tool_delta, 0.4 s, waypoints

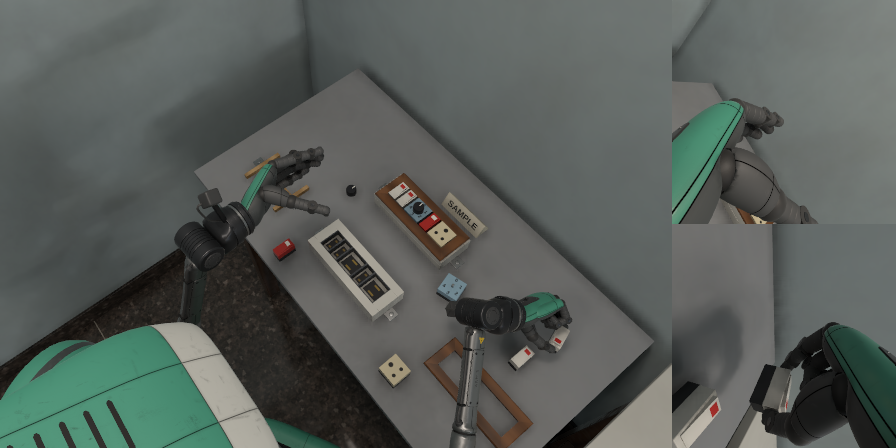R 374 1091 326, 61 64 -46, 59 1 81, 24, tips 15 19 124, 16 73 125, 6 44 65, -10 41 58, -21 40 52. L -64 805 507, 99 13 10, 11 -7 -99, 96, tips 15 12 123, 21 -106 124, 4 -106 125, -13 -107 122, -28 -104 102. Base. Camera 1169, -4 88 47, 100 5 0

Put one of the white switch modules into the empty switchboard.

R523491454473500477486t501521495i502478494m500501497r499501498l500501499 L500500500 B500500500
